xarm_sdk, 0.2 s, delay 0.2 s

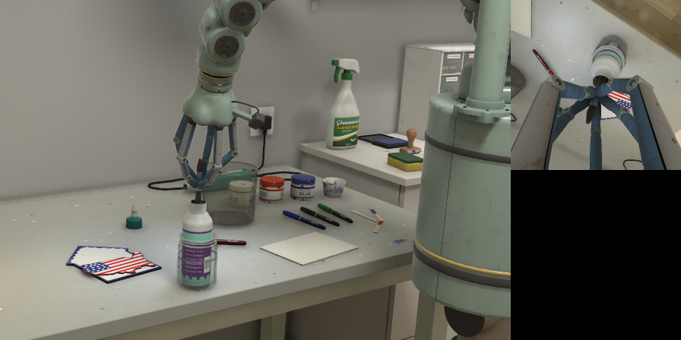R 343 421 203, 32 -7 -95, 39 92 6, 6, tips 0 -8 191, 8 -3 191, 5 7 191, -6 8 190, -9 -3 191. Camera -903 1176 602, 79 -56 -25, -56 -82 5
arm.set_servo_cartesian([342.9, 421.3, 203.3, 176.5, 18.6, 155.9])
arm.set_gripper_position(26)
arm.move_thumb(0.0, -7.8, 191.5)
arm.move_index(8.3, -2.7, 190.6)
arm.move_middle(5.3, 7.4, 191.5)
arm.move_ring(-6.0, 8.3, 190.4)
arm.move_little(-8.9, -2.9, 190.7)

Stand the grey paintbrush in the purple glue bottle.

arm.set_servo_cartesian([343.0, 421.6, 202.4, 176.6, 18.6, 156.0])
arm.set_gripper_position(43)
arm.move_thumb(0.0, -9.9, 191.7)
arm.move_index(9.3, -2.7, 190.6)
arm.move_middle(6.0, 8.5, 191.5)
arm.move_ring(-6.6, 9.4, 190.5)
arm.move_little(-10.2, -3.0, 190.8)
